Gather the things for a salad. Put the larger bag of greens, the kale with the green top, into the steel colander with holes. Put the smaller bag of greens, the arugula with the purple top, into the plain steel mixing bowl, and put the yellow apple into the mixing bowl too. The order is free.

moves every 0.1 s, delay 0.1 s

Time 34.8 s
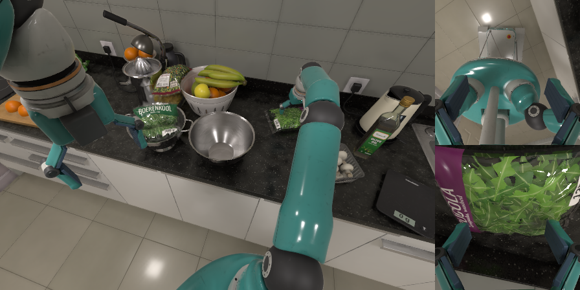C549 R582645423509595529401511492094e560579337 L456562294500600500572500569096e452533228

R501518503
R500513501501500500490
R500508500500500500490
R500502500500500500490
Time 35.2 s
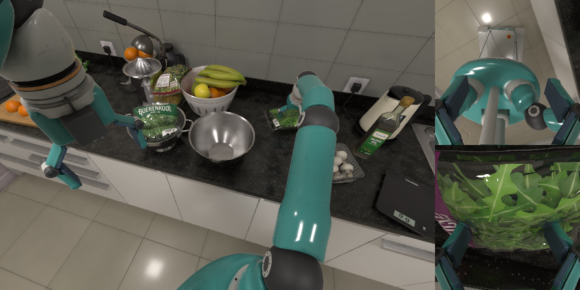C549 R583653425509595531401511495093e561583338 L456562294500600500572500569096e452533228

R500501500500500500490
R500501500500500500490
R501501500499500500490
R500501499499500500490
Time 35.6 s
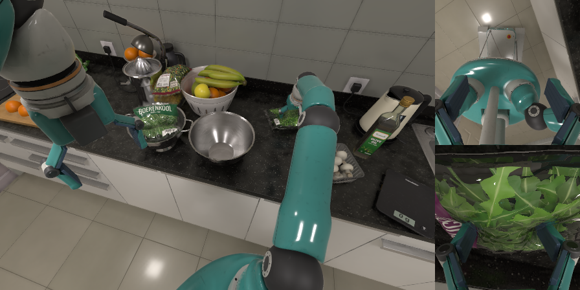C549 R583652425509594532401511496079e561583338 L456562294500600500572500569096e452533229

R500502499499500500490
R500502500500500500490
R500504500500500500490
R500504500499500500490
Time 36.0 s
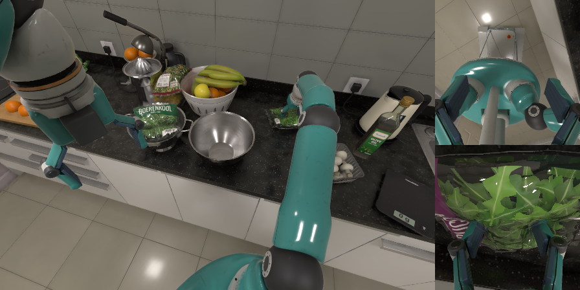C549 R583651425509594532401511496063e561583338 L456562294500600500572500569096e452533229

R500504500499500500490
R500504500499500500490
R500505499499500500490
R500505499499499500490
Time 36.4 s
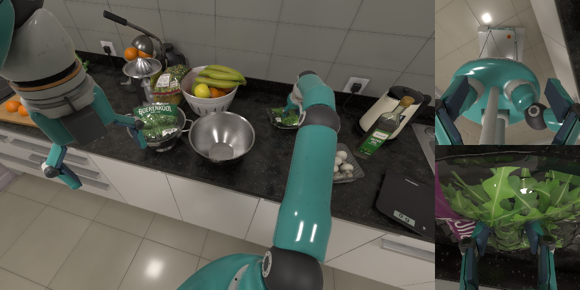C549 R583651425509594532401511496046e561583338 L456562294500600500572500569096e452533229

R500505500499499500490
R500506500499500500490
R500507500499500500490 L501499501
R500506499499500500490
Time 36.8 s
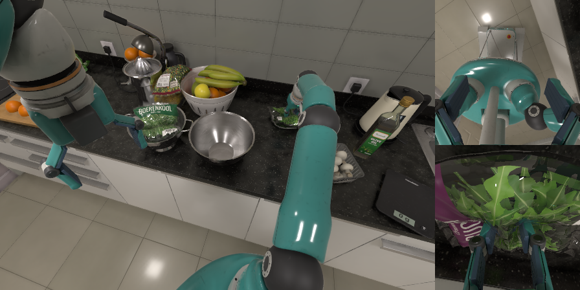C549 R583651425509594532401511495030e561583338 L456562294500600500572500569096e452533229

R500506499499500500490
R500507499499500500490
R500507500499500500491
R500508499498500500492
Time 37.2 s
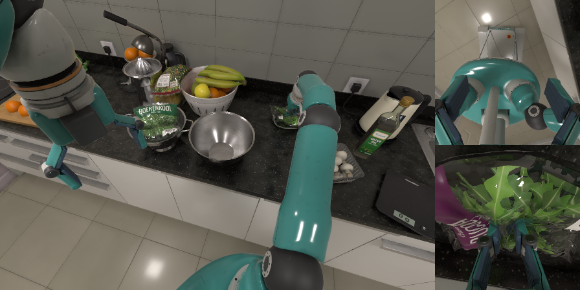C549 R583650426510594533401512496016e561582338 L456562294500600500572500569096e452533229

hold
R500510499499500500497
R500509499
hold
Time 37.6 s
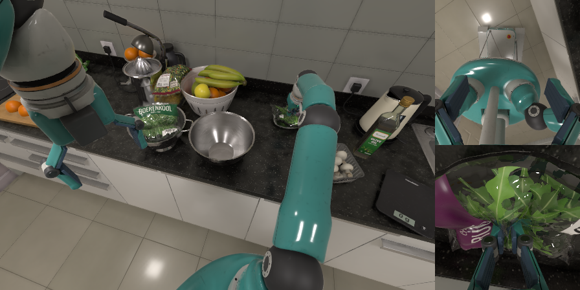C549 R583650425510594532401512496007e561582338 L456562294500600500572500569096e452533229

hold
hold
hold
hold
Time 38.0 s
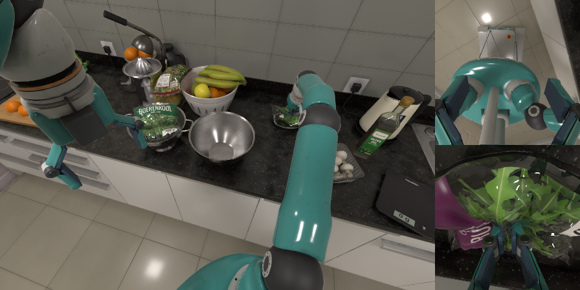C549 R583650426510594533401512496007e561582338 L456562294500600500572500569096e452533229

hold
hold
R500499499
R500491499
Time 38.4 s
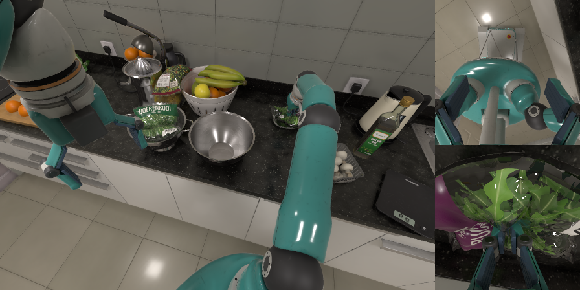C549 R583651425510594532401512496007e561582338 L456562294500600500572500569096e452533229

R499483499
R497476498499499500500
R494469496
R491464493
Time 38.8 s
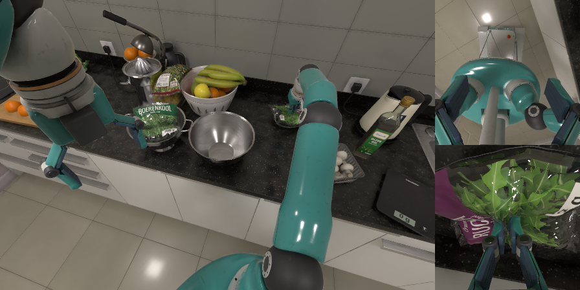C549 R582644424510595531401512495006e560579337 L456562294500600500572500569096e452533228

R487458491499500501500
R484455489
R482454488
R481454488
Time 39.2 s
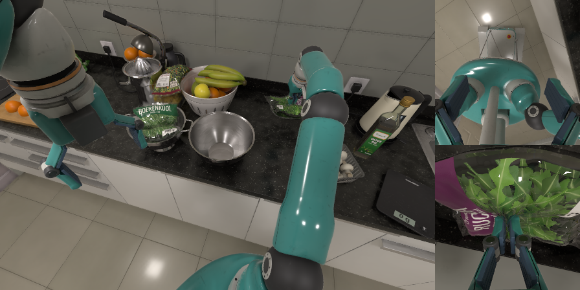C549 R576624420509595531401511495005e556565331 L456562294500600500572500569096e452533228

R482454488499500501500
R483456489
R484461490
R487466491499501500500
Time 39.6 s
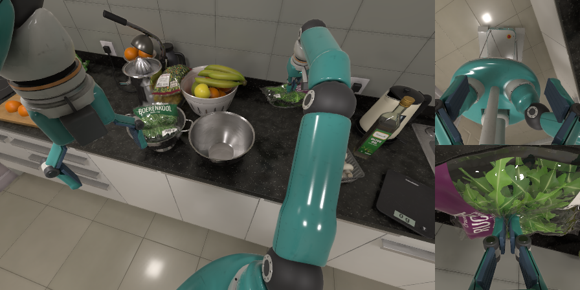C549 R568607416508595530401510495004e553559328 L456562294500600500572500569096e452533228

R491475493
R494484496
R497492498
hold
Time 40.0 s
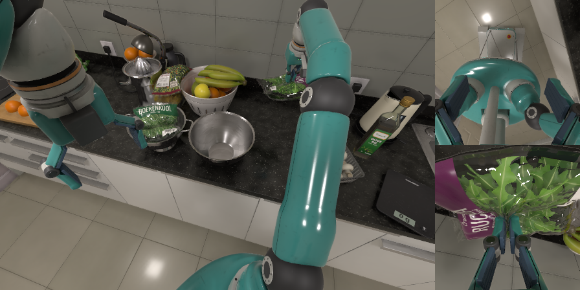C549 R564596413509595529401510496004e551557327 L456562294500600500572500569096e452533228

R500498500
hold
hold
hold
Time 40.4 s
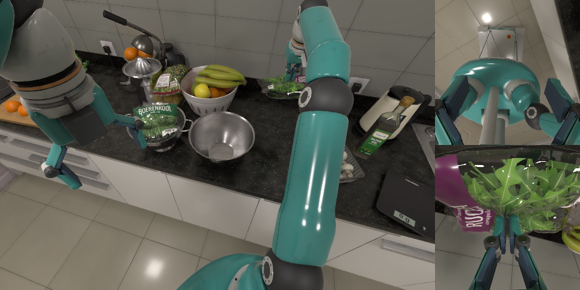C549 R564595413509595529401510496003e550557327 L456562294500600500572500569096e452533228

hold
hold
hold
hold
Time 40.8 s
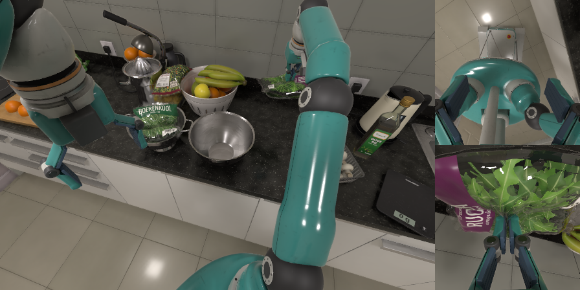C549 R564596413509595529401510496003e550557327 L456562294500600500572500569096e452533228

hold
hold
hold
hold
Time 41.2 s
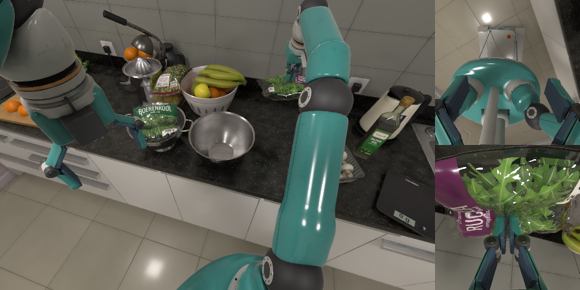C549 R564596413509595529401510496003e550557327 L456562294500600500572500569096e452533228

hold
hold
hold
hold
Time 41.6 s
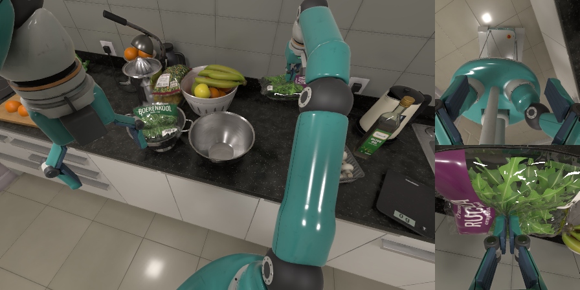C549 R564596413509595529401510496003e550557327 L456562294500600500572500569096e452533228

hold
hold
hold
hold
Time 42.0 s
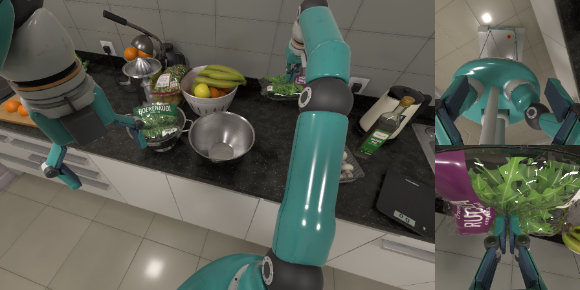C549 R564596413509595529401510496003e550557327 L456562294500600500572500569096e452533228

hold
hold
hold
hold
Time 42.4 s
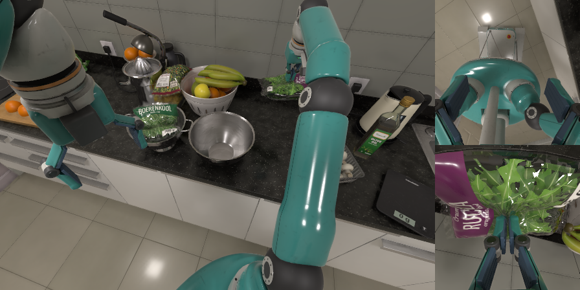C549 R564596413509595529401510496003e550557327 L456562294500600500572500569096e452533228

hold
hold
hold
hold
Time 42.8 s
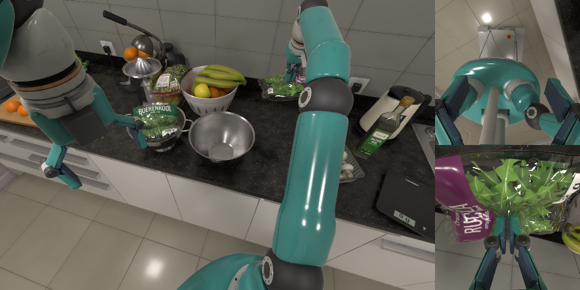C549 R564596413509595529401510496003e550557327 L456562294500600500572500569096e452533228

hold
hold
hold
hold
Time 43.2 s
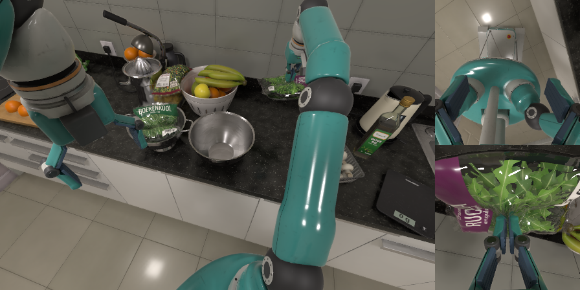C549 R564596413509595529401510496003e550557327 L456562294500600500572500569096e452533228

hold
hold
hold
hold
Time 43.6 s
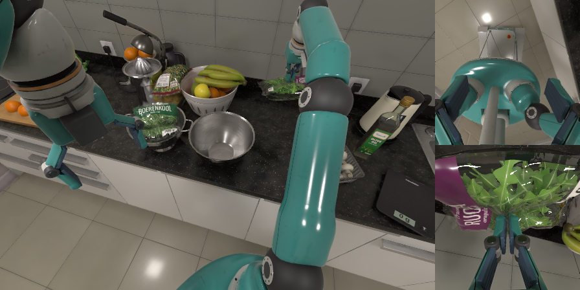C549 R564596413509595529401510496002e550557327 L456562294500600500572500569096e452533228

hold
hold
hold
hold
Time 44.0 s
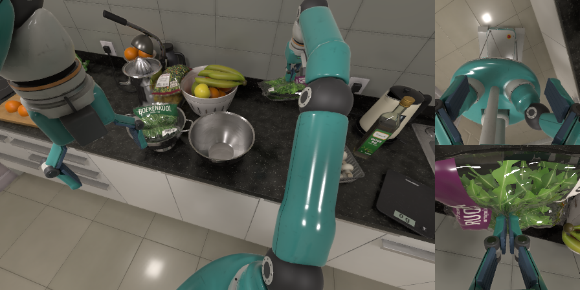C549 R564596413509595529401510496002e550557327 L456562294500600500572500569096e452533228

R493499495499500501500
R484499489498500501500
R473499483496500501500
R465499477495500501500
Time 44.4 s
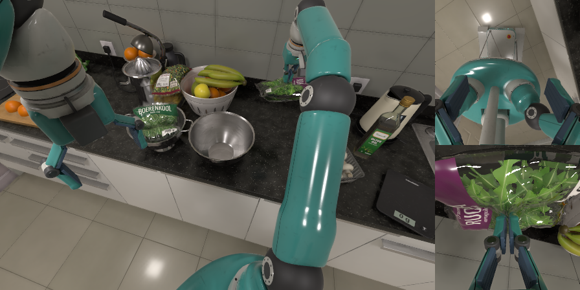C549 R560596411508596528401509496002e550555325 L456562294500600500572500569096e452533228

R459500474494500502500
R456500472494500502500
R455500471494500502500
R454500471493500502500
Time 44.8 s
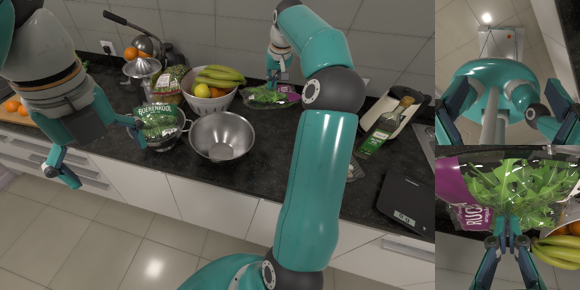C549 R543597400506598520400507495002e546546317 L456562294500600500572500569096e452533228

R454500471493501503500
R454501471493501503500
R454501471493500502500
R455503471493500502500
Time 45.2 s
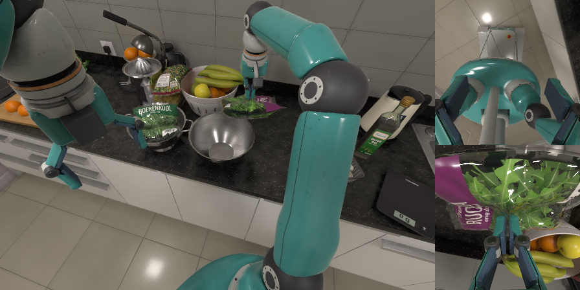C549 R522597387503599510400504495002e541542312 L456562294500600500572500569096e452533228

R459513474494500503500
R465526479495500502500
R479539488497500501500
R491548496498500501500
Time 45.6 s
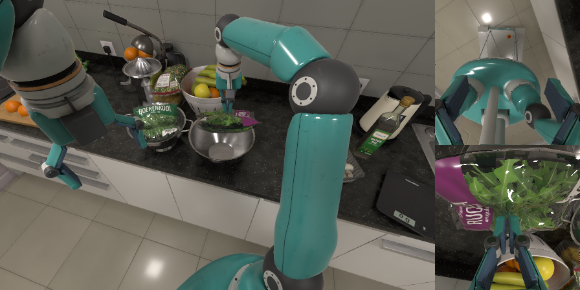C549 R503606375501600501400501495002e536541312 L456562294500600500572500569096e452533228

R498552500
R500551501
R500544500
R501537500
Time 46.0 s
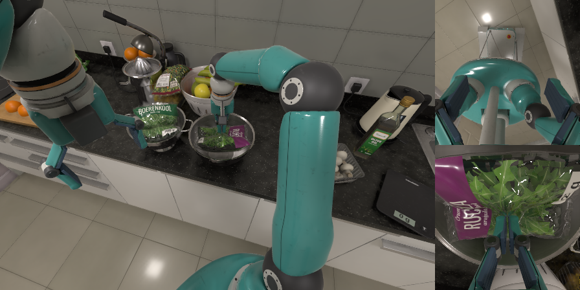C549 R501627375500600500400500495002e535545316 L456562294500600500572500569096e452533228

R501531500
R501526500
R500521500
R500517500501500500540
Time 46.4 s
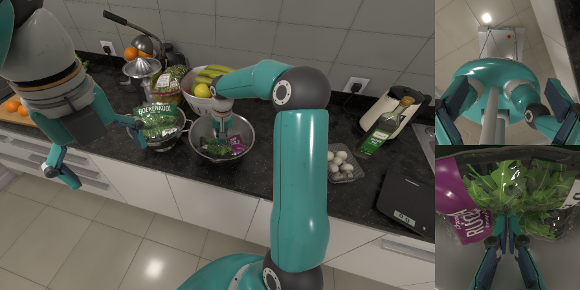C549 R502642375500600500400500495002e534549321 L456562294500600500572500569096e452533228

R501509500501500500540
R501503500500500500540
R500501500500500500540
R500501500500500500540
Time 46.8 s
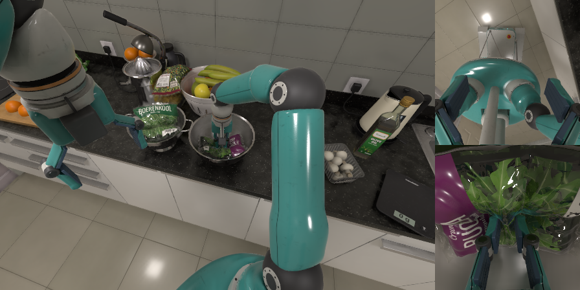C549 R502646375500600500400500495026e533550323 L456562294500600500572500569096e452533228

R501500500500500500529
hold
hold
hold
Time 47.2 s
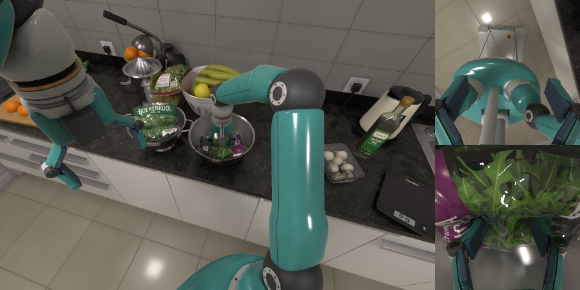C549 R501647375500600500400500495065e533550323 L456562294500600500572500569096e452533228

hold
hold
R500491499500500500512
R500483499500500500523
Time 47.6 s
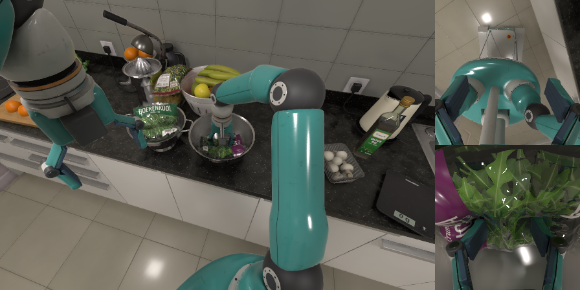C549 R502647375500600500400500495065e533550323 L456562294500600500572500569096e452533228

R500477500
R500474500
R500470500
R500468500
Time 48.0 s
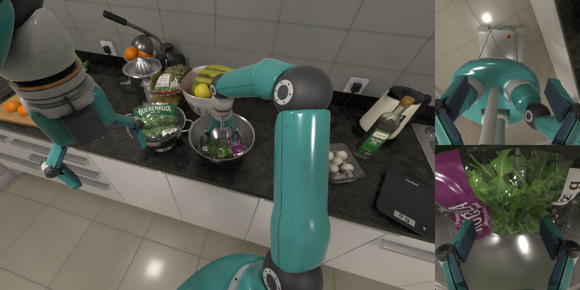C549 R502638375500600500400500495089e534547320 L456562294500600500572500569096e452533228

R500473500
R500481499
R500490500
hold
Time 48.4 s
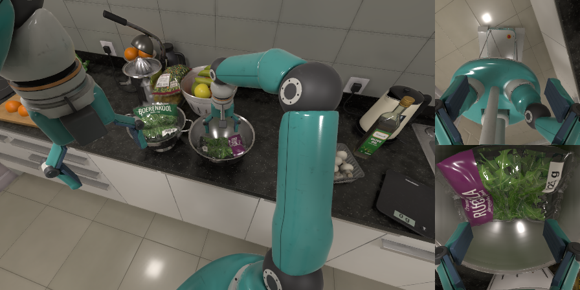C549 R501627375500600500400500495091e535544316 L456562294500600500572500569096e452533228

hold
hold
R501499499
hold
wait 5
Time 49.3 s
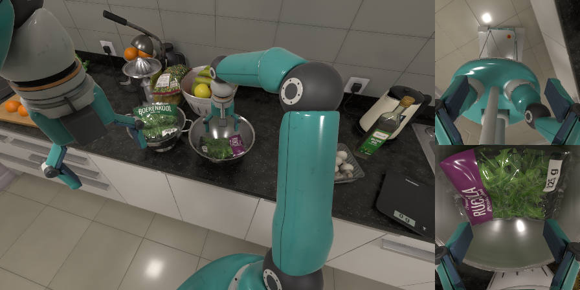C549 R502626375500600500400500495091e535544316 L456562294500600500572500569096e452533228

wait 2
R500490500
R500480500
R498468503501501500500
R496461509503502501500
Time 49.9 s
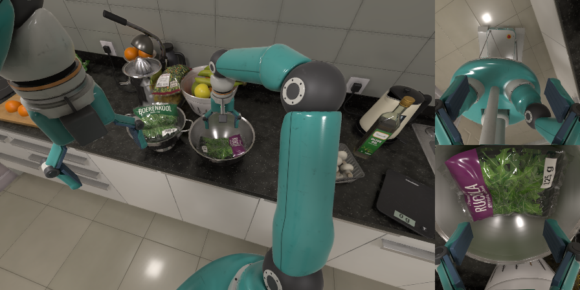C549 R501621376500600500400500495091e536543315 L456562294500600500572500569096e452533228

R489464523508504501500
R483473535512507501503
R478486542514508501500
R478495545516509502504
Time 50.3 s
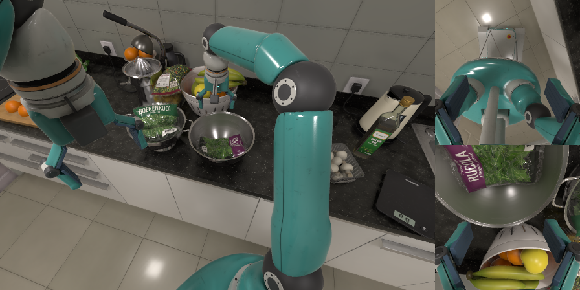C549 R496607387499599514400499503091e532544316 L456562294500600500572500569096e452533228

R478498546517509502500
R478498546516509502500
R479499542515508502500
R482499536513506501500
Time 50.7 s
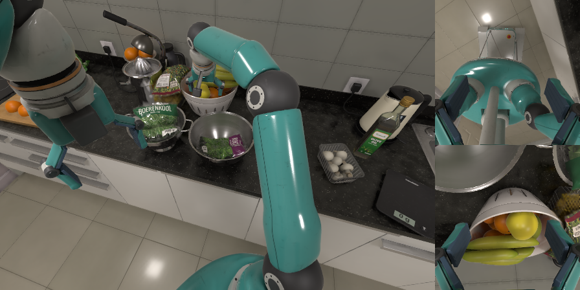C549 R486606407500593536402494516095e523552323 L456562294500600500572500569096e452533228

R487498526510505501500
R492499517507504501500
R497499509
R499499503502500500500
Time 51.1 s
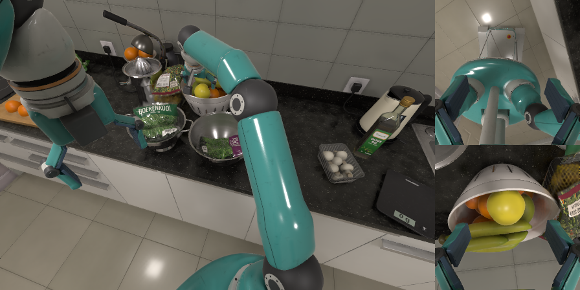C549 R481606417502588547403490522095e516559327 L456562294500600500572500569096e452533228

R500499500
hold
R501500500
R501505503
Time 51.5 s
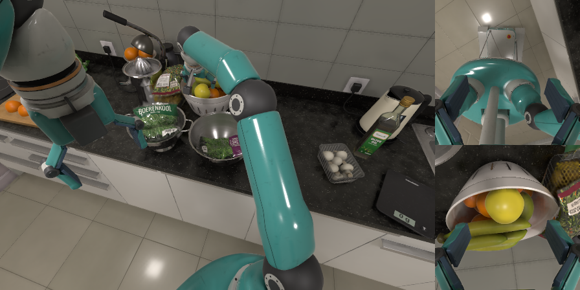C549 R480606418502588548403490522095e515559328 L456562294500600500572500569096e452533228

R502512506500500500495
R503518509
R503521511500500500494
R502520512
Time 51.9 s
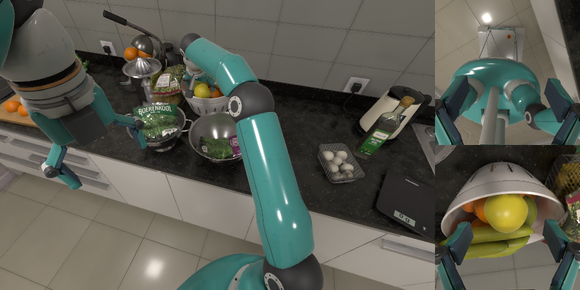C549 R481613421502588548403490522089e515562329 L456562294500600500572500569096e452533228

R502518511
R501514508
R501511506
R501505503
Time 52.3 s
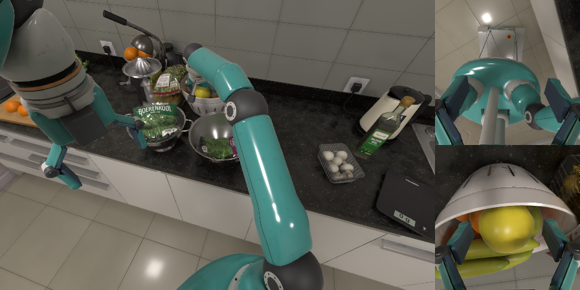C549 R482621425502588548403490522089e514568333 L456562294500600500572500569096e452533228

hold
hold
R500498500500500500472
hold
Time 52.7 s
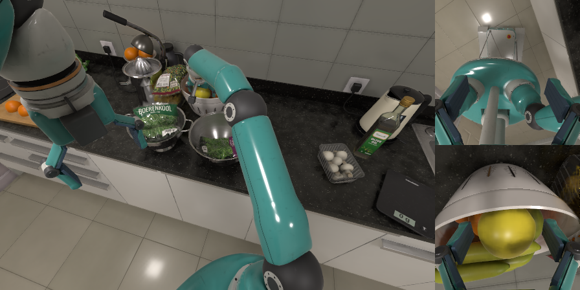C549 R482622426502588548403490522089e514569334 L456562294500600500572500569096e452533228

hold
hold
hold
hold
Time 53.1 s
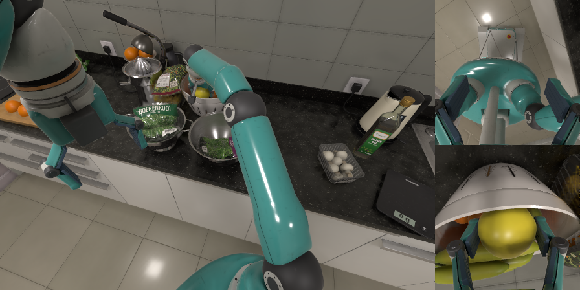C549 R482622426502588548403490522067e513570334 L456562294500600500572500569096e452533228

hold
hold
R501499499501500500494
hold
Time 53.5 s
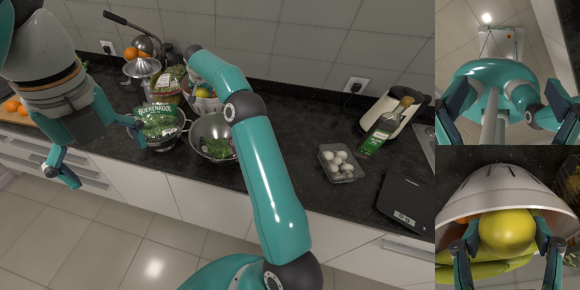C549 R482622426502588548403490522066e513570334 L456562294500600500572500569096e452533228

hold
hold
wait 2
R500490499
R500481498
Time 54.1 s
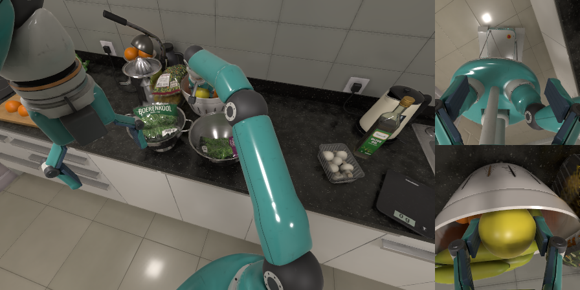C549 R482622426502587549403490522065e514569334 L456562294500600500572500569096e452533228

R500471494
R501466489499500500500
R504466478497499500500
R507474466494499500500
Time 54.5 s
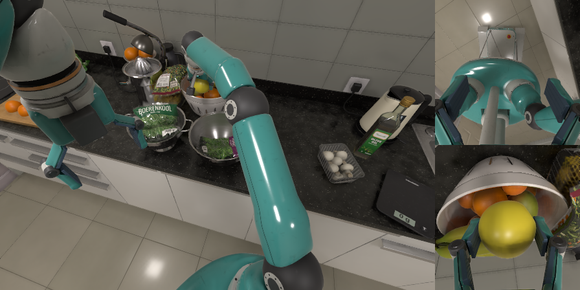C549 R482610422502588548403490522065e514566332 L456562294500600500572500569096e452533228

R514489458490499500500
R519503455486498500500
R521510454485497500500
R521511453484497500500
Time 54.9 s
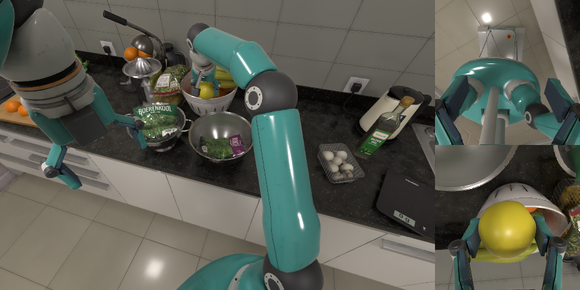C549 R488607404501594533402494520065e522552323 L456562294500600500572500569096e452533228

R521511453484497500500
R520511454485498500500
R518510459486498500500
R516508465488498500500
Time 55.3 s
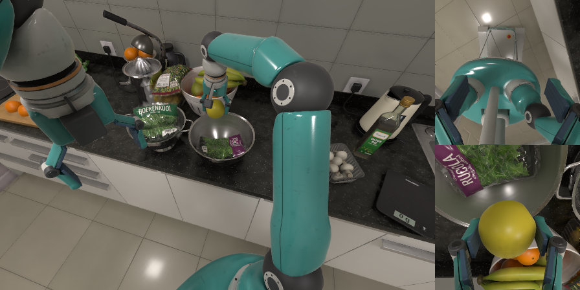C549 R497612384500599512401498517065e532544316 L456562294500600500572500569096e452533228

R512505474491499500500
R508503483494499500500
R504501491
hold
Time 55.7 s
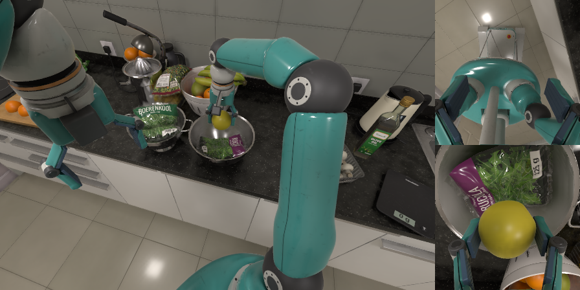C549 R502615375500600501401500515065e536542313 L456562294500600500572500569096e452533228

hold
hold
R500506500
R500516500
R500526499
